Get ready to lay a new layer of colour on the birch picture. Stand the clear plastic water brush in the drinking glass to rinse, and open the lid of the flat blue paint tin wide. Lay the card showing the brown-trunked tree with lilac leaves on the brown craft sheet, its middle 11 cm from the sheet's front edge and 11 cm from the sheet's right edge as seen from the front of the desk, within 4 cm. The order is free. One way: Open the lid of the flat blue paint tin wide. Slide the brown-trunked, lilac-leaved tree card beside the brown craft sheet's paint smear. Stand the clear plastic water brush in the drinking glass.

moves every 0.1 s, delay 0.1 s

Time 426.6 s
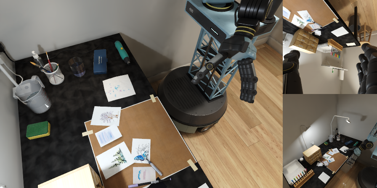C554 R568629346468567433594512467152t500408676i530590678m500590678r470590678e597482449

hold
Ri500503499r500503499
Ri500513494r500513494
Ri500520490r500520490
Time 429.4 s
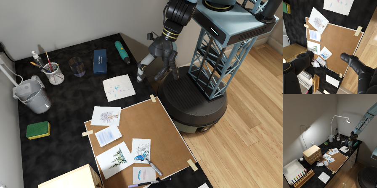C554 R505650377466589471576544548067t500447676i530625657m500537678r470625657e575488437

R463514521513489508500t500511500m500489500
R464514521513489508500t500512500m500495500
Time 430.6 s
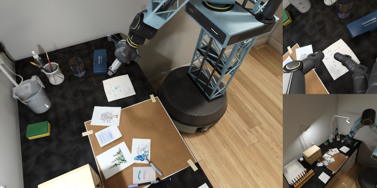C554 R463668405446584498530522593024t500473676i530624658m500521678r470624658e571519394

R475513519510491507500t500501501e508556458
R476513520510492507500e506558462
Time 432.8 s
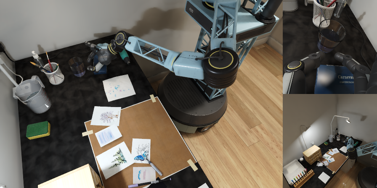C554 R424691436422563507489476596023t500475676i530622659m500522678r470622659e569624363

R490516499
R489510499
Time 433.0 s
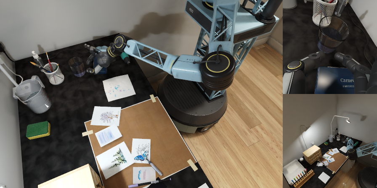C554 R422694436422562507489476596023t500475676i530622659m500522678r470622659e568629364

R488505499
R487502499
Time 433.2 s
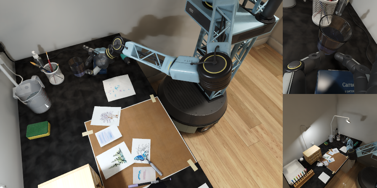C554 R419697435422562507489476596023t500475676i530622659m500522678r470622659e567631365

R487500499
R486499497
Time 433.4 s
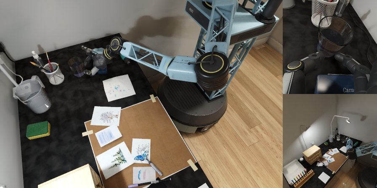C554 R417698435422562507489476596024t500475676i530622659m500523678r470622659e564631366

R485500498e490504504
R486500499e491508505
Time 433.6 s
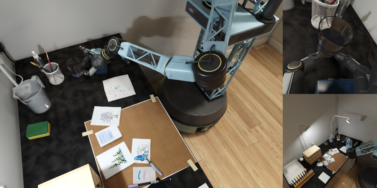C554 R414697435422562507489476596025t500475676i530622659m500523678r470622659e562631366

R489500499e493503503
R493500499e495501502
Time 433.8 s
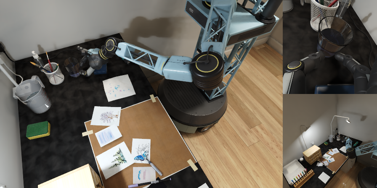C554 R411697434422562507489476596025t500475676i530622659m500523678r470622659e560632367

Rm500498501
hold
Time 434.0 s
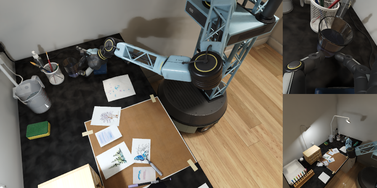C554 R410698434422562507489476596025t500475676i530622659m500523678r470622659e559632368

Rm500498500
hold
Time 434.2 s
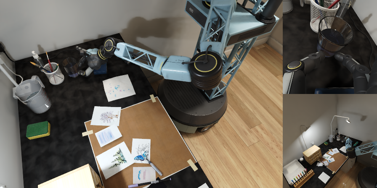C554 R410697434422562507489476596024t500475676i530622659m500523679r470622659e559632368

R504495503
R511488507
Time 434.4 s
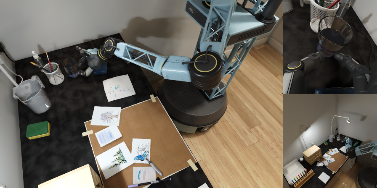C554 R410698434422562507489476596024t500475676i530622659m500522679r470622659e559632368

R517480511499501500500m500501500
R520475513497503500500e510491495
